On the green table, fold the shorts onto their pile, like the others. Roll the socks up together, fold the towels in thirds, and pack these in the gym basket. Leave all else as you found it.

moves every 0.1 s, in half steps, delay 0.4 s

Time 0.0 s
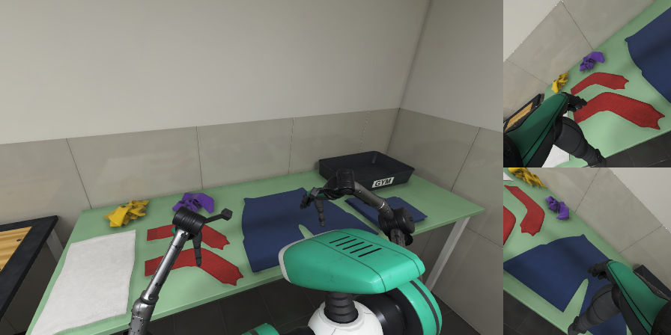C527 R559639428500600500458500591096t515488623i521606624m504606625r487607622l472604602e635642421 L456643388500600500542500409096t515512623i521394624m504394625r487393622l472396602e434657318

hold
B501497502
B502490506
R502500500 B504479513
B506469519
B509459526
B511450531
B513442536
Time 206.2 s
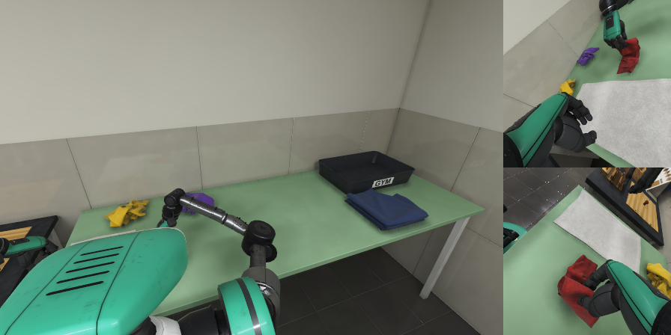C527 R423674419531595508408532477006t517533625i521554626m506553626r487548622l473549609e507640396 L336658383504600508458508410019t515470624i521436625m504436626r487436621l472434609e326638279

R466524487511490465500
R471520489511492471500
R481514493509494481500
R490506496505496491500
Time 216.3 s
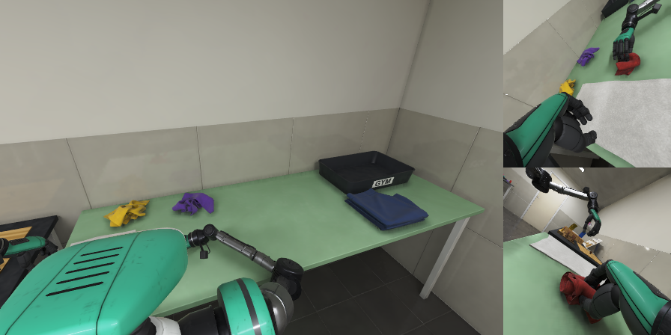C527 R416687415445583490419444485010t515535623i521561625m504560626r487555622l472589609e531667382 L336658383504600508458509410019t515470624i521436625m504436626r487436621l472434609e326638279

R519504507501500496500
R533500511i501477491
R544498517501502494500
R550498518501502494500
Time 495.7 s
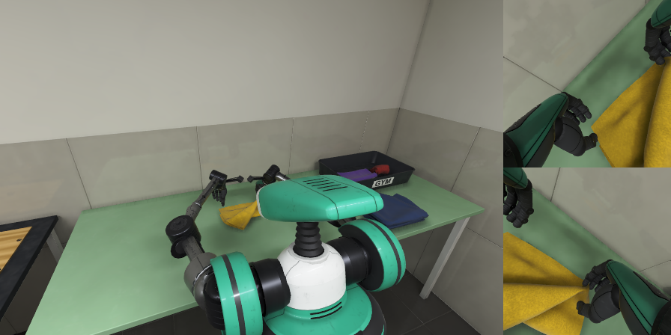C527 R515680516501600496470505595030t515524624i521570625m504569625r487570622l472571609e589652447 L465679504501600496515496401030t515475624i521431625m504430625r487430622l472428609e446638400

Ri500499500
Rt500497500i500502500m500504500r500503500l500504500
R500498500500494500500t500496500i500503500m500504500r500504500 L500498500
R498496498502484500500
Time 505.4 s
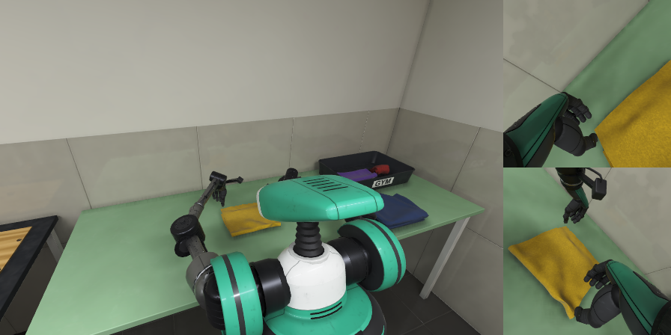C527 R527667479504600493447508584050t515514624i521580625m504579625r487580622l472582609e613653443 L464681506501600497515497401030t515475624i521431625m504430625r487430622l472428609e448639401

R493506529502504500500t500505500i500492500m500492500r500495500l500493500 L503498496500498500500
R488510551502506500500i500495500m500495500r500495500l500491500 L505500497500496500500
R486512563504506503500t500504500i500495500m500495500r500495500l500496500 L505502495500494500500
R485512571504508503500t500503500i500496500m500496500r500495500l500497500 L507502495498494500500
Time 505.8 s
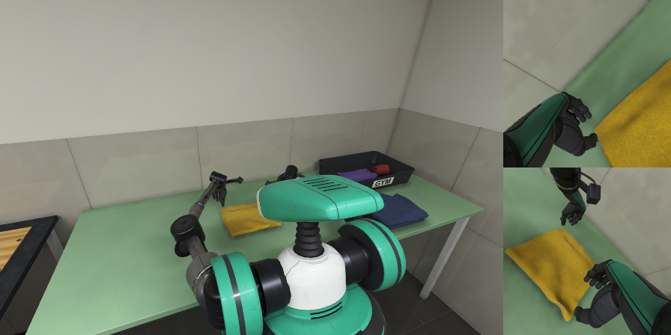C527 R527666480504600494447507584050t515514624i521580625m504579625r487580622l472581609e612653443 L464681506501600497515497401030t515475624i521431625m504430625r487430622l472428609e448639401

R485514573504508503500t500503500 L507500495498494500500
R485516573504508501500t500503500 L509498495500496500500
R485520571506508501500t500500501m501500500 L507500493500494500500
R484528566504508501500t500506499i500496499m500498499 L507502493500494500500
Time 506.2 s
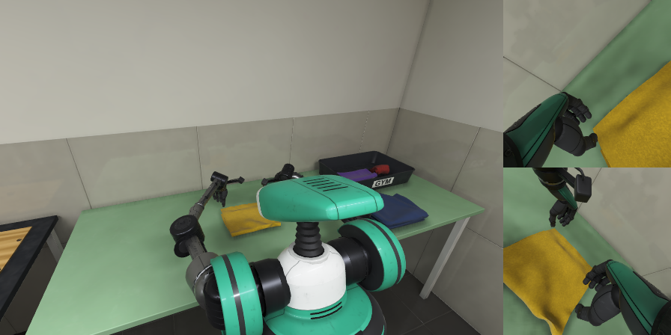C527 R524668491503600495450506587038t515519624i521572625m504572625r487573622l472574610e608653444 L465681506501600497518497402030t515475624i521431625m504430625r487430622l472428609e448639401

R484536562502508502500t500501500i500499500m500500501 L509502495500494500500
R485544558502508500500t500505499i500498500m500499500 L509502495500494500500
R486544554502508500500t500500501i500502500m500501500 L509500495
R488536541 L507500495500496500500
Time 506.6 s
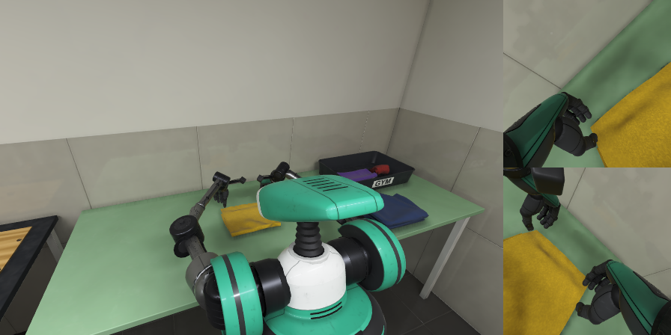C527 R521672506502600497455504589033t515522624i521570625m504570625r487570622l472572610e601652446 L466682504501600496522496403030t515475624i521431625m504430625r487430622l472428609e448639400

R492520525
R496510510504502501500e498496502
hold
hold
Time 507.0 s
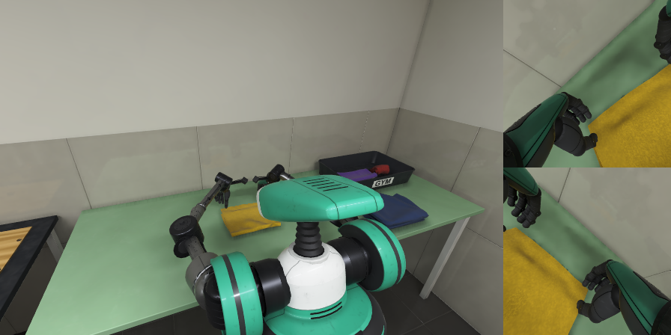C527 R518680517502600496460504592028t515525624i521568625m504569625r487570622l472572610e593653447 L468682504501600496525496403030t515475624i521431625m504430625r487430622l472428609e448639400

hold
hold
R500508500 L500510498
R502518500500500502500 L502520498502500500500
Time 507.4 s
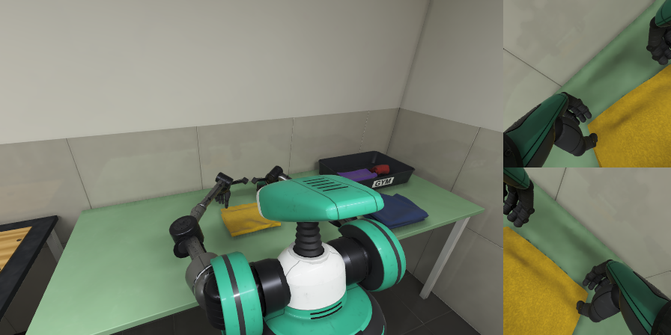C527 R517682520502600498461503592030t515525625i521569625m504570625r487570622l472572610e591652447 L468682503501600497526496404030t515475624i521431625m504430625r487430622l472428609e448639400

R502526500 L502528498e495506495
R504524501 L502524498502500502500
R502514498502498500500 L500514498
hold
hold
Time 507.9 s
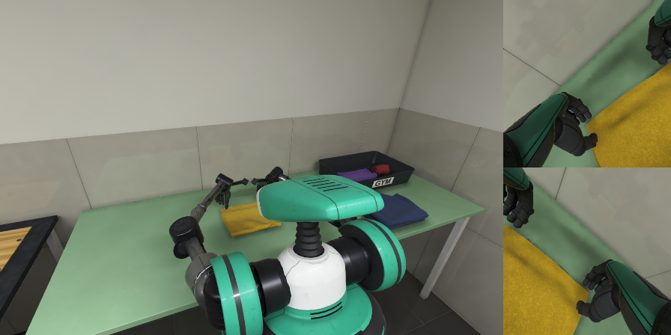C527 R518684520501600498461503592030t515525625i521569625m504570625r487570622l472572610e592653447 L468684503501600497526497404030t515475624i521431625m504430625r487430622l472428609e447640400

hold
R500500500
hold
L500500500
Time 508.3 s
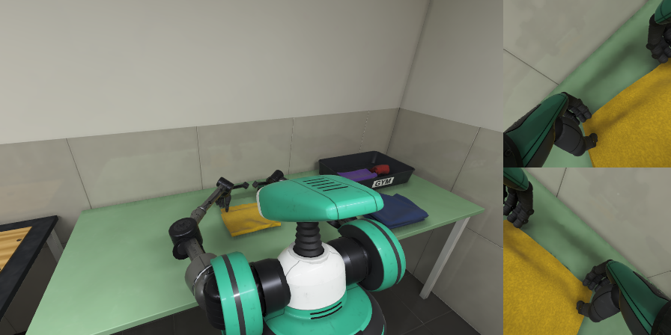C527 R518687520501600498460502592030t515525625i521569625m504570625r487570622l472572610e593655446 L469688503500600498526498404030t515475624i521431625m504430625r487430622l472428609e447641400

R500508498 L500508500
R500518498 L500518498
R500518498 L500518498
R500512500 L500510500
R500510500 L500508500t500501501
L500510500
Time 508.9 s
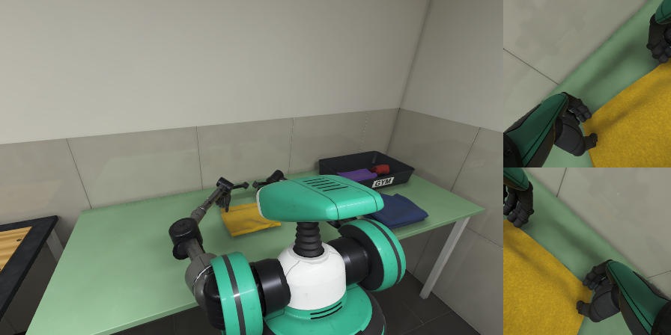C527 R518688520501600498460502592030t515525625i521569625m504570625r487570622l472572610e593655446 L469688503500600498526498404030t515475624i521431625m504430625r487430622l472428609e447641400

Rt500499499
L500510500500500500500
Rt500499500
Rr500498500l500498500 Lt501502500
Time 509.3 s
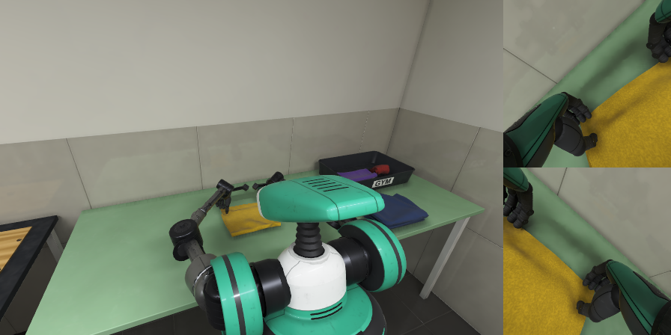C527 R518690519500600499460501592030t515525625i521569625m504570625r487570622l472572610e593656446 L469690503500600498526498404030t515475624i521431625m504430625r487430622l472428609e447642399

Rt501507499i500497500m500499500r500495500l500495500 Lm500501500
Rt501513497i500494499m500497499 Li501500500
Rt502516496i500493498m500496499 L500508502t501503501
Rt501509498i500495499r500498500l500498500
Rt500500501i500499501r500498500l500498500 L500508500
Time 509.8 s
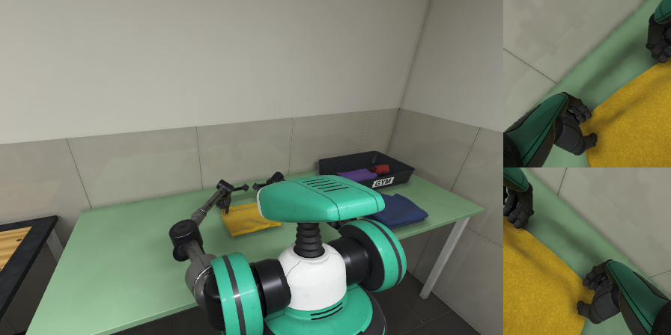C527 R518690519500600499460502592030t515525624i521569625m504570625r487569622l472571610e593656446 L469690503500600498526498404030t515475624i521431625m504430625r487430622l472428609e447642399

Rt500501500i500498500m500498500r500497500l500497500 Lt501498500i500503500m500503500r500504500l500504500
R500506500t501513496i500492498m500495500r500497500 Lt501495500i499504500m500505500r500506500l500505500
Rt503523490i499486495m500491498l500498500 Li499504500m500505500r500506500l500505500
R500508500t502522490i499487495m500492498r500498500l500497500 Lt501495500i500504500m500505500r500506500l501505500
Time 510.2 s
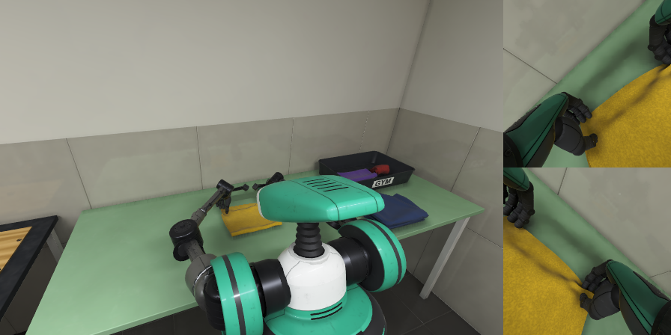C527 R518690519500600499460501592011t516538621i521563624m504566624r487565622l472567610e593656446 L469690503500600498526498404030t515476624i522431625m504431625r487430622l472428609e447642399

Rt502520490i499486495m501493498r500497500l500496500 Lt501495500i500504500m500505500r500506500l501505500
Rt503520490i500485495r500497500 L498508502t501495500i500505500m500505500r500506499l500505500
Rt503521489i500484494m500494498r500497500l500497500 Lt500494500i500505500m500505500r500506499l500505500
R502508502i500483494m500494498r500497500 Lt500494500i500505500m500505500r500506500l500505500
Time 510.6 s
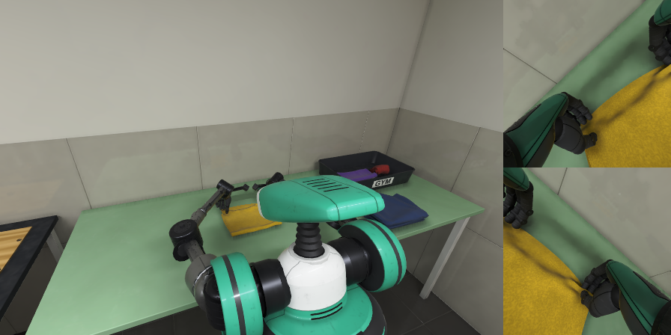C527 R518690519500600499460501592001t516544620i520560623m504559623r487561622l472564610e593656445 L469690503500600498526498404023t514473625i521435625m504436625r487437622l472433609e447642399

Rt503522489m500493498l500498500 Lt500493500i500505500m500505500l500505500
Ri500482494 Lt501492499i500505500m500505500r500505500l500505500
R500510500t503523488r500498500l500498500 L500508500t501492499i500505500m500505500r500506500l500505500
Ri499481493m500492497 Lt501492499i500506500m500506500l500505500
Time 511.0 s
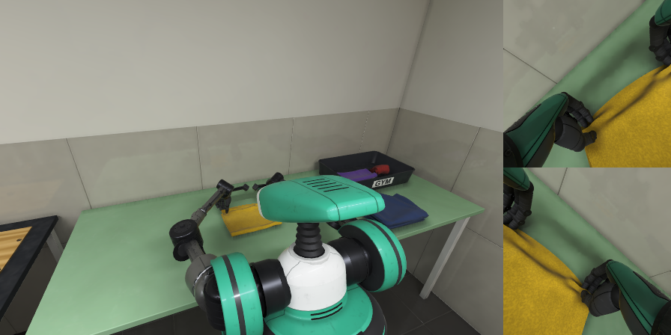C527 R518690519500600499460501592000t516545620i520560624m504558623r487558622l472559610e593656445 L469690503500600498526498404013t515469625i521441625m504443625r487445621l472440609e447642399

R500510500t502524488r500498500l500498500 L498508502t501498499i500506499m500506499l500505500
L498508502i500507498
Rt503525487i497481493m501492497r500499500l500498500 Lt502481494i499509497m501506497
R500508500i497480492m501491496r500498500 Lt504467487i498515493m501509495
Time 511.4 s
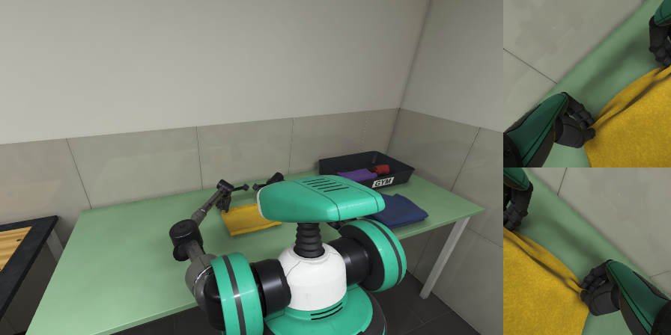C527 R518690519500600499460501592000t517545621i523559625m504557624r487555622l472557610e593656445 L469690503500600498526498404003t514465625i521446626m504447626r487451622l472447609e447642399

Rt503525486 Lt506458480i498520490m501511493
Rt503526486m500491496l500499500
hold
hold
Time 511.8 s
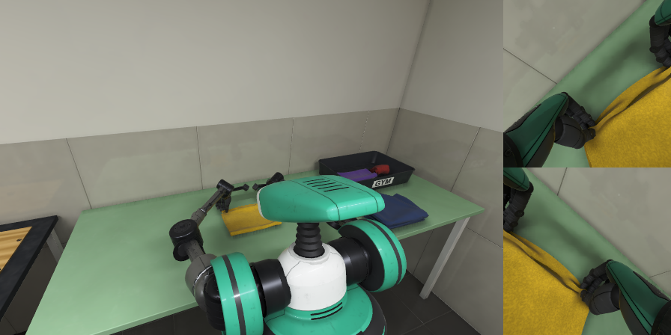C527 R518690519500600499460501592000t517545621i523559625m504556624r487553622l472555610e593656445 L469690503500600498526498404000t514465625i521450626m504450626r487453622l472451609e447642399

Ri495481492m501490496r500499500 Lt506461480i499522490m502512494
L498510502
Rl500499500
Rt504526486 L498508500i498523489m502513493
Lt506460479
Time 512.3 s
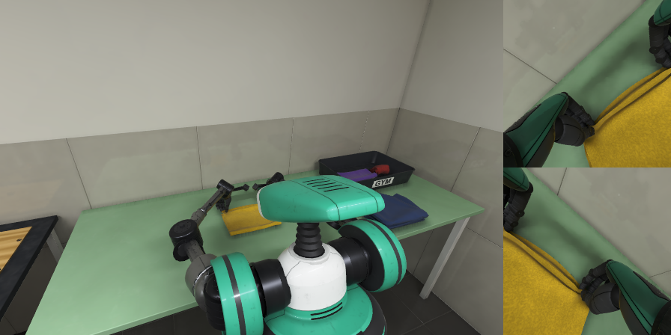C527 R518690519500600499460501592000t516545621i525557625m504556625r487552622l472554610e593656445 L469690503500600498526498403000t514462625i520448626m503450626r487453622l472451609e447642399

Ri497480491
Rr500499500
Rt503527485i494481492m500490496l500499500 L498510502
Ri491485493
Ri494483492
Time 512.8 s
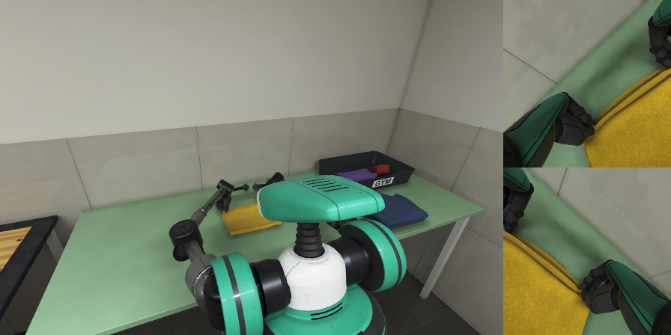C527 R518690519500600499460501592000t516546621i523557626m504555625r487551622l472553610e593656445 L469690503500600498526498403000t514461625i521449626m502451626r487453622l472451609e447642399

Ri498481491m502489495
Ri496481492
hold
hold
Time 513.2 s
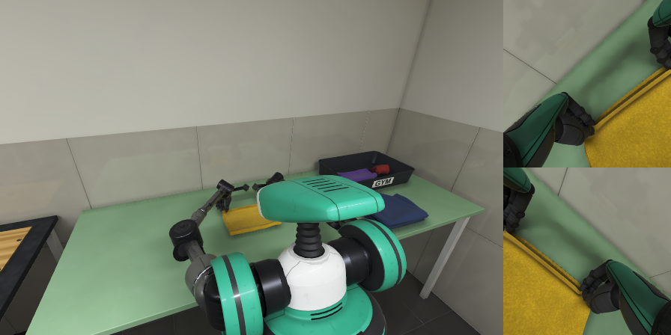C527 R517690519500600499460501592000t513547621i522555625m503556625r487550622l472552610e593656445 L469690503500600498526498403000t514461625i522449626m502451626r487453622l472451609e447642399

Rt504527485i493483492r500499500l500499500
Rm500488495
R502508500 L496506499
R502498500 L496498499
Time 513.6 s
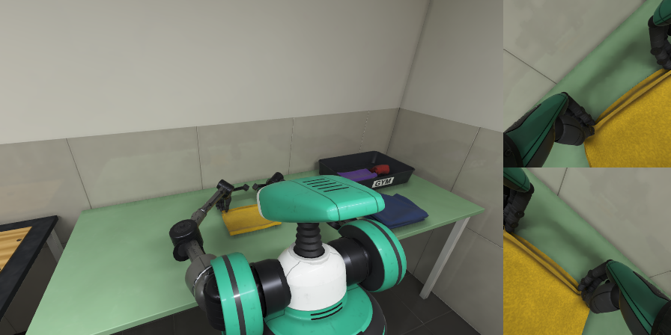C527 R518690519500600499460501592000t515546622i527554625m505556626r487550622l472552610e593656445 L469690503500600498526498403000t514461625i522449626m502451626r487453622l472451609e447642399

R504486501500502500500 L496486497502500500500
R504468499502502500500 L497468495504500501500
R505452497504500501500i495482491 L497450493506500501500
R505444497506500501500 L499442492506500503500
R505446497 L499444492506498503500
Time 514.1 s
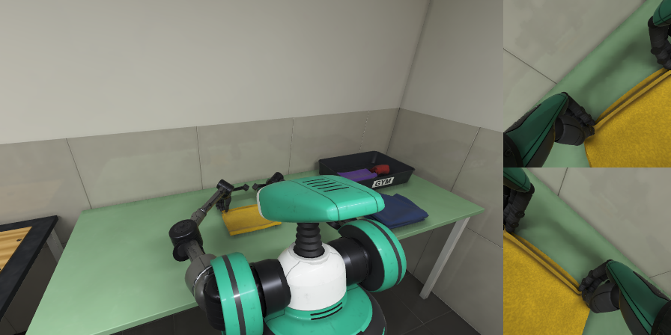C527 R518690519500600499460501592000t514546622i525554625m504556626r487549622l472551610e593656446 L469690503500600498526498403000t514461625i522449626m502451626r487453622l472451609e447642399

R505448497504500503500 L499448492506498503500
R505448497506500503500 L499448494506498501500
R505446497508500503500 L499444492506500501500e489474494
R505444497508500501500 L499444492506500503500
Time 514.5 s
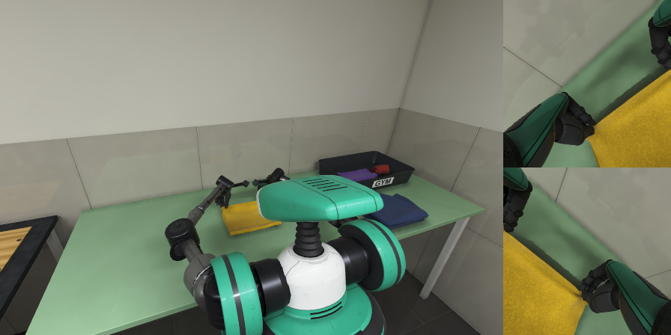C527 R518682519499600501460499592000t514546622i524555625m504556626r487549622l472551610e594654446 L469682502500600502526502403000t514461625i522449626m502451626r487453622l472451609e444640398

R505444497506498501500 L499444492508498503500
R507446495506498503500 L499446492508498503500
R507446495506500503500 L499446492506498503500
R505450497506500503500e508478503 L499448492506498503500
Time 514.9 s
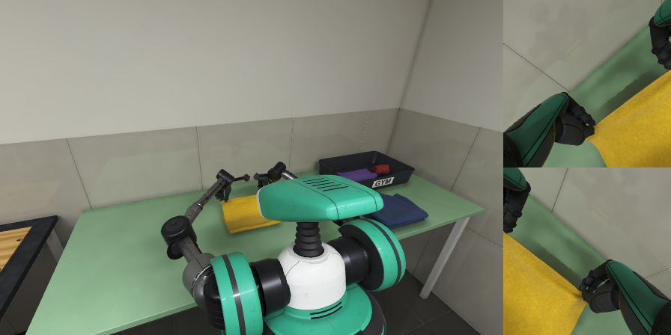C527 R518671518497600505461494592000t514547622i524555625m504556626r487549622l472551610e595651447 L469671501499600506527506404000t514461625i522449626m502451626r487453622l472451609e442636397

R504460499 L499460494
R504476499504500501500 L497474495504500501500
R504490499502500500500
hold
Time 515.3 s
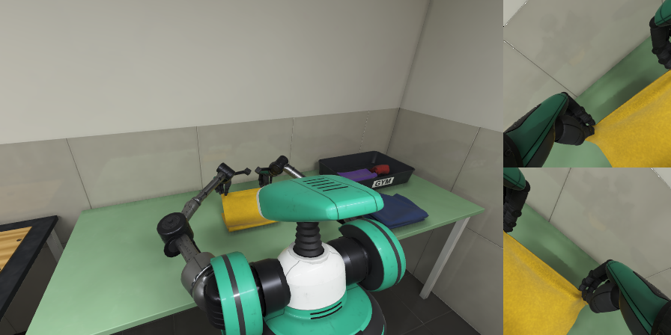C527 R519661517495599509460490591000t514547622i524555625m504556626r487549622l472551610e596648448 L470661500497599511527511404000t514461625i522449626m502451626r487453622l472451609e440632395

hold
L498498500
hold
hold
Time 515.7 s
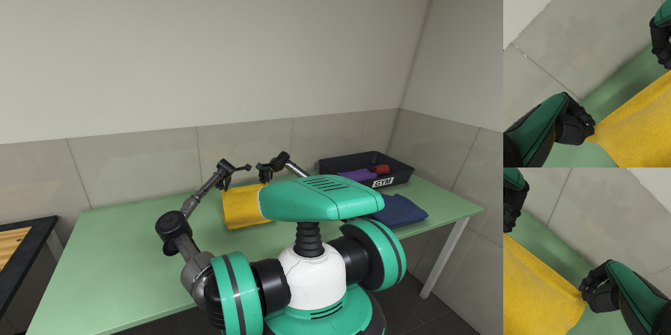C527 R519655516494599512460487591000t514547622i524555625m504556626r487549622l472551610e597646448 L470655499496599514528514405000t514461625i522449626m502451626r487453622l472451609e440630395

R502498502
R502496502
R504488499 L499488496
R505476495 L499476492
R507460491502500500500 L502460488
R508450487 L504450486
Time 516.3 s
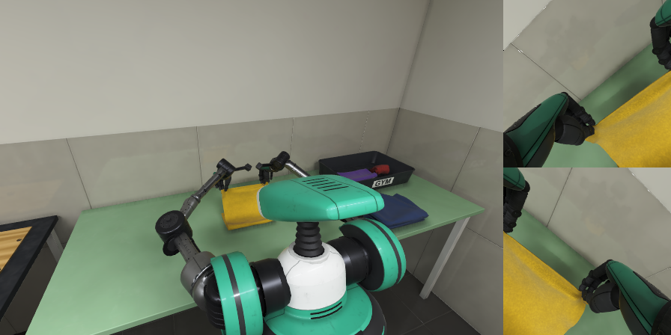C527 R519655517494599511460487591000t514547622i524555625m504556626r487549622l472551610e597646448 L470655499496599513528514405000t514461625i522449626m502451626r487453622l472451609e440630395

R508444485504500499500 L504442484502498502500
R506442485 L504442484e500470498
R506444485502500500500 L504442484e501468496
R506446487 L504446486
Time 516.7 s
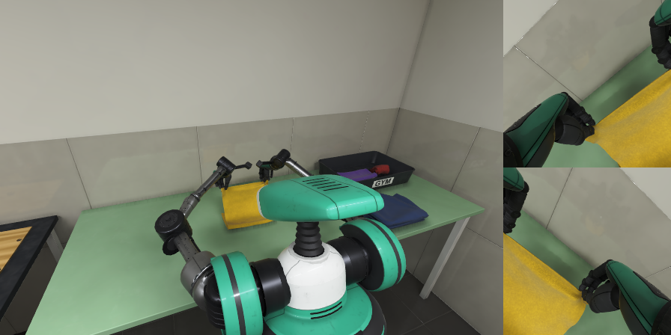C527 R519651516494599512460487591000t514547622i524555625m504556626r487549622l472551610e597644448 L470651498496599514528514405000t514461625i522449626m502451626r487453622l472451609e440629395

R505456491502500500500 L504456490
R505472493 L501472492
hold
hold
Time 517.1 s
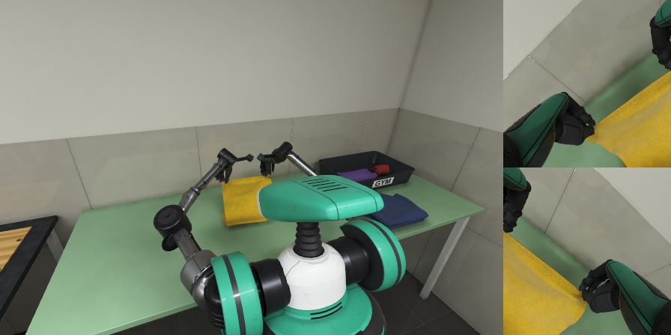C527 R520640513494599514460485590000t514547622i524555625m504556626r487549622l472551610e597640449 L471640495496599514528515405000t514461625i522449626m502451626r487453622l472451609e440623394

R502498500
hold
hold
B499500500
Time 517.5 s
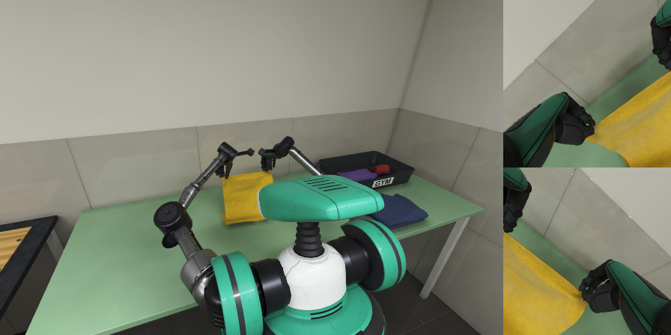C527 R521634511494599514460484590000t514547622i524555625m504556626r487549622l472551610e596637449 L472634494496599514528515405000t514461625i522449626m502451626r487453622l472451609e441621394

B491500500
B476500500
L501494492502500500500 B460500501
B450500501
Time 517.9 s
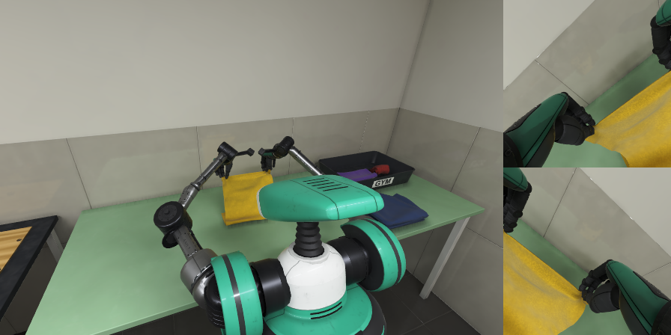C527 R521634511494599514460484590000t514547622i524555625m504556626r487549622l472551610e596637449 L472634494496599514528515405000t514461625i522449626m502451626r487453622l472451609e441621394

B448500501
B453500501
B466500501
B483500500
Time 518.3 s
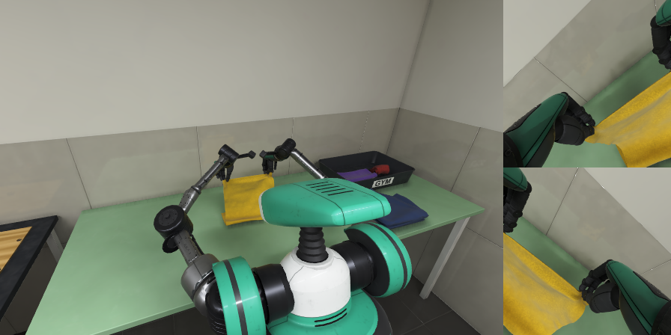C527 R523635505494599514460485590000t514547622i524555625m504556626r487549622l472551610e599637441 L474635487496599514528514405000t514461625i522449626m502451626r487453622l472451609e443621386

hold
hold
hold
hold
